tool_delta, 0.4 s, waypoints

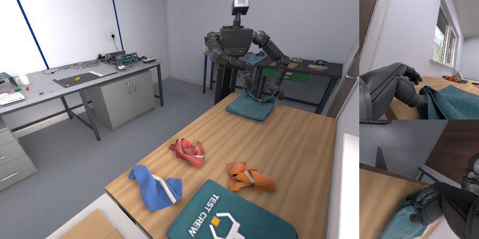R 531 573 1312, -53 45 -72, 73 67 -12, 32, tips 12 17 105, 18 62 105, 3 62 106, -11 62 102, -24 64 92. L 704 572 1166, -65 35 -67, -46 52 72, 34, tips 12 -16 105, 18 -63 105, 4 -63 105, -11 -63 102, -23 -65 92. Base. Camera 1412, -1 54 84, 100 3 0

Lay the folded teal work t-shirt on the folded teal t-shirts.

R508489450482515502509t500495500i500504500m500504500r500504500l501506499 L497496453489485499508t501505500i500495500m500496500r500496500l500496500 B500500500
